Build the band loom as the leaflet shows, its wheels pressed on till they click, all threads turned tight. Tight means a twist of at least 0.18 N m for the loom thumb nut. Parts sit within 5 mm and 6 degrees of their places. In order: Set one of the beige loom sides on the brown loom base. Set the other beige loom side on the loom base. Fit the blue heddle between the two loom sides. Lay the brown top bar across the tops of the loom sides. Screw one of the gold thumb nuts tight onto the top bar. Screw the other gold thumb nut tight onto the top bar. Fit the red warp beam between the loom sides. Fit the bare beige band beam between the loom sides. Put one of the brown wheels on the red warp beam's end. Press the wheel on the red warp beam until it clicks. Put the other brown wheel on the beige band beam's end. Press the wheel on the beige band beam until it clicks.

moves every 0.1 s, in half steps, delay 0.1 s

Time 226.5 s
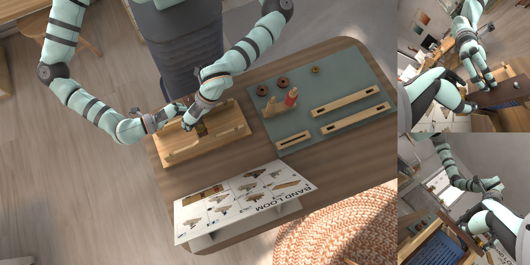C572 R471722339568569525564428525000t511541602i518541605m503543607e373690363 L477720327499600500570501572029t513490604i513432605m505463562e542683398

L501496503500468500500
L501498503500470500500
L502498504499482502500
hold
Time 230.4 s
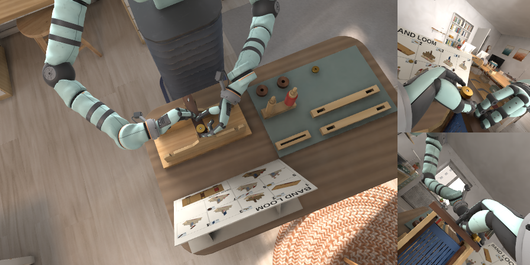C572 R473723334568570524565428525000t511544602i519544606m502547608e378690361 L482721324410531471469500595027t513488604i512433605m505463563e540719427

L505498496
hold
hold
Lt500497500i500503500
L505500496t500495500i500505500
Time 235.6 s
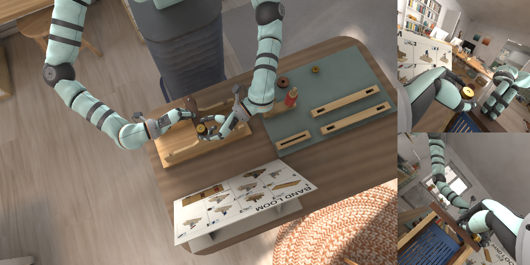C572 R474723334568570524565428525000t511544602i519544606m502547608e378690361 L483721323406531512513500599024t513486605i512435605m505464560e540706412

hold
L510492499
L521486497
L534476496
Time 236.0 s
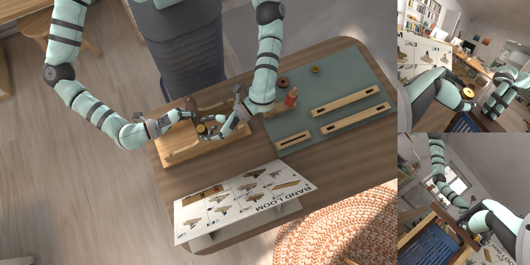C572 R474723334568569524565428525000t511544602i519544606m502547608e378690361 L484720323406531512513500599023t513486605i512436605m505464562e541706412

L544470495
L537474495m500500501
L525482497
L516490498
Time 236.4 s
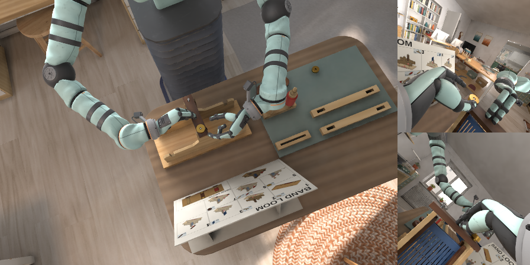C572 R474723334568570524565428525000t511544602i519544606m502547608e378690361 L491715322406531512513500599023t513486605i512436605m505464562e545703412

hold
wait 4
Lt500502500i500496501m500500503
Lt500510501i501488501m499497517
Lt500519500i501480500m498479535
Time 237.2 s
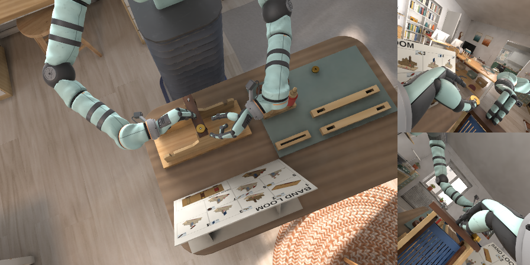C572 R474723334568570524565428525000t511544602i519544606m502547608e378690361 L492714322406531512513500599024t513486605i512434606m505464564e546702412

Lt500522499i504480499m498459538
Lt500517498i503486498m499450526
Li504493499m500466511
Lm500480501
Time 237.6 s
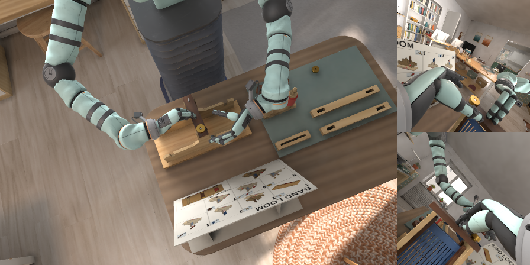C572 R474723334568570524565428525000t511544602i519544606m502547608e378690361 L492714322406531512513500599078t513508604i516413605m503423606e546702412

hold
Ri499494498 Lm500496499
hold
L504500500t500493502i500503501m500502500
L515502510500500496500t500487501i500508500m500508500
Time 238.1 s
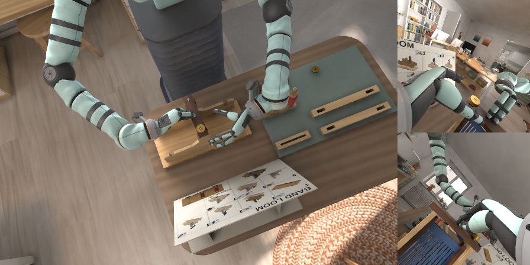C572 R474723334568570524565428525000t511544602i519544606m502547608e378690361 L492714322406531512513500599081t512510603i518413605m503411605e546702412

L530504524499502490500t500484501i500511500m500512500
L554508542496502483500i500510500m500512500
L575510558494504477500t500490500i500510500m500512500
L589514572494504472500t500495500i500510500m500512500
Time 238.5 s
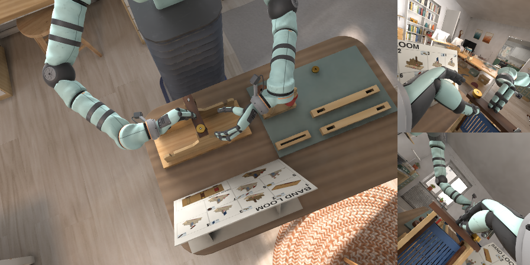C572 R474723334568569524565428525000t511544602i519544606m502547608e378690361 L499716327409539512513500599061t513496605i518424605m503421605e553703417

L598516580494504468500t500494500i500503500m500505500
L602518582494506468500i500504500m500505500
L601518579494506468500t500495500m500501500
L602518578493504467500t501485498i500510499m500505499
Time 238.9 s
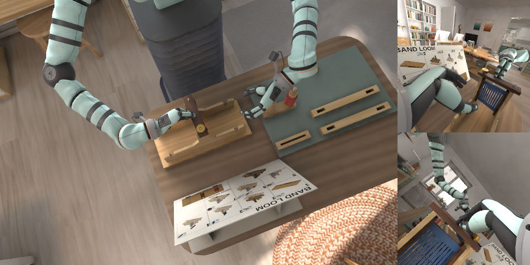C572 R474723334568570524565428525000t511544602i519544606m502547608e378690361 L520720344421560512516502599046t513489605i518431606m503431605e569702433

L602520578493504467500t500498500i500502500m500502500
L602522578494504468500t500503500i500499500m500501500
L602524578494504468500
L602528575496502466500
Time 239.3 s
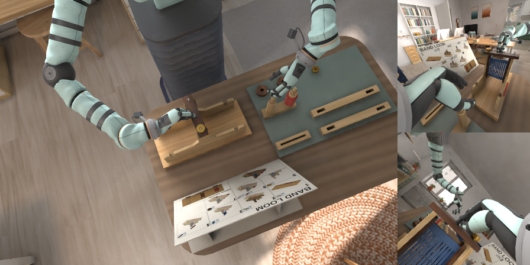C572 R474723334568570524565428525000t511544602i519544606m502547608e378690361 L543725362438578509518503598036t513483604i518436606m503434605e580697452

L601532572494502465500
L601536572495502463500
L599540571494500461500
L594548568493498460500
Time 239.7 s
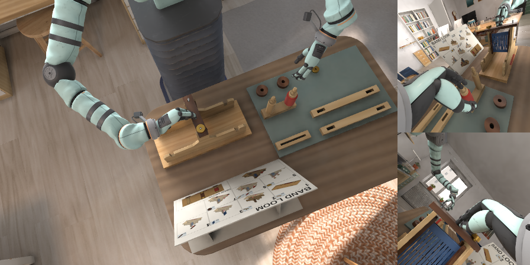C572 R474723334568570524565428525000t511544602i519544606m502547608e378690361 L565733378461592506520503598042t513488605i518433606m503434605e584691470

L590558563495498459500
L580568554498496463500
L564576541498496470500
L545574526499496480500
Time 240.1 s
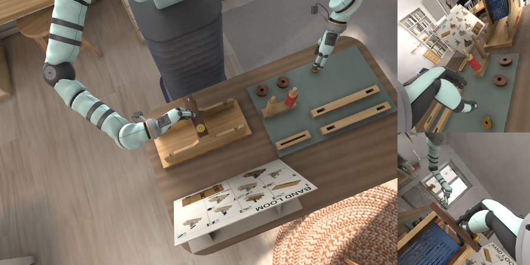C572 R474723334568570524565428525000t511544602i519544606m502547608e378690361 L586746392490599501519501598042t513488605i518433606m503434605e582691484

L529566514500496488500
L514548504
L506528499
L502512497
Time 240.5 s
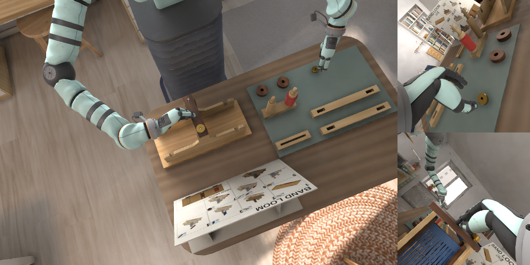C572 R474723334568570524565428525000t511544602i519543606m502547608e378690361 L593760397500600500517500599042t513488605i518433606m503434605e579697486

hold
hold
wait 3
L499500497
hold
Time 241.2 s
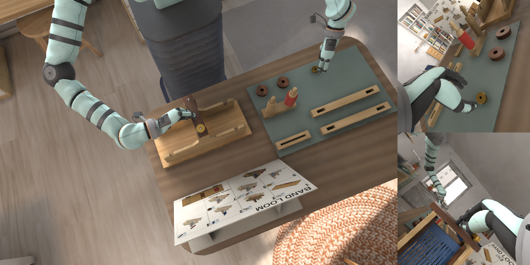C572 R474723334568570524565428525000t511544602i519543606m502547608e378690361 L593761397500600500517500599042t513488605i518433606m503434605e578698485

hold
hold
L501508498t500497500i500502500m500501500
L499516502t501487498i500509499m500504499
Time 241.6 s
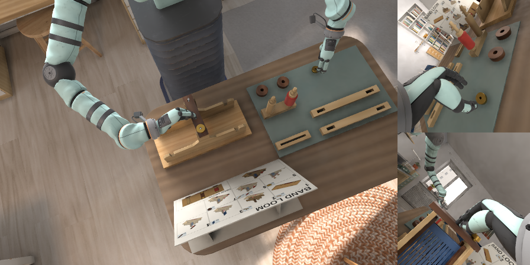C572 R474723334568570524565428525000t511544602i519543606m502547608e378690361 L593761397500600500517500599042t513488605i518433606m503434605e578698485

L498526503t500496500i500503500m500501500
L496536502t501486497i500509498m500506499
L498540499t500505500i500497500m500500501
L501538498
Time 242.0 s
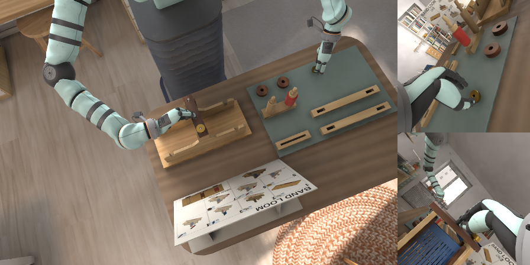C572 R474723334568570524565428525000t511544602i519543606m502547608e378690361 L592768397500600500517500599026t513478603i518441605m503437605e576701485

L501528498t499508502i500495501
L501518498
L501508498
hold
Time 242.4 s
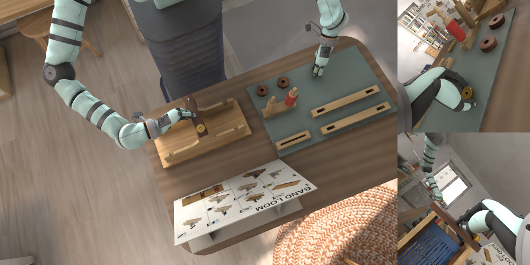C572 R474723334568570524565428525000t511544602i519544606m502547608e378690361 L592774397500600500517500599036t513485605i518436605m503436606e574704483

hold
Lt500492500i500505500m500506500
hold
Li500505500m500506500
Lt500493500i500505500m500506500
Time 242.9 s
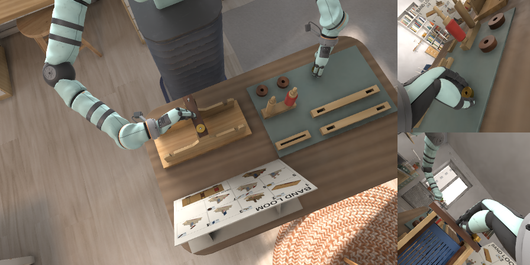C572 R474723334568570524565428525000t511544602i519544606m502547608e378690361 L592774397500600500517500599026t513479605i518440605m503441606e574705483

Li500505500m500506500
Lt500499499i500506500m500501499
Lt500493498i500503499m500502498
Lt501487496i500505498m500504498
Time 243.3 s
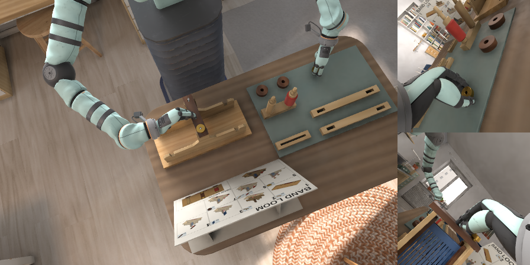C572 R474723334568570524565428525000t511544602i519544606m502547608e378690361 L592774397500600500517500599023t513479605i518444606m503443606e574705483

Lt502482495i500507497m500505498
hold
Lt501485496m501506498
Li499508498
